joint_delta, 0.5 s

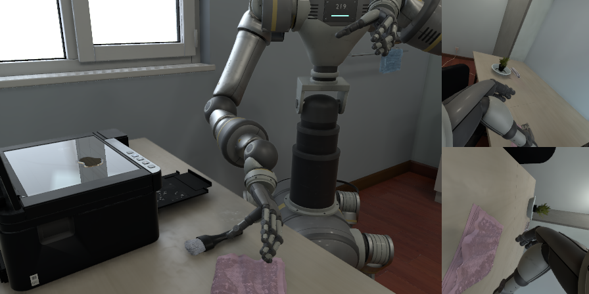R joints 24 26 -26 85 -8 -37 -19, 658 -265 72, 54 -58 -61, 75 66 3, 81, tips 13 -10 103, 18 89 104, 3 90 105, -11 90 102, -24 88 86. L joints 69 27 -60 140 21 -92 136, 479 -52 433, 34 -82 -46, -90 -42 8, 81, tips 13 10 103, 18 -89 104, 3 -89 105, -11 -90 102, -24 -88 86. Torso joints 271. Camera 1235 -302 462, -95 -2 -33, -2 100 0

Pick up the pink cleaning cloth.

R508483500455483531506497t500505501i500495501m500495500r500495500l500497502
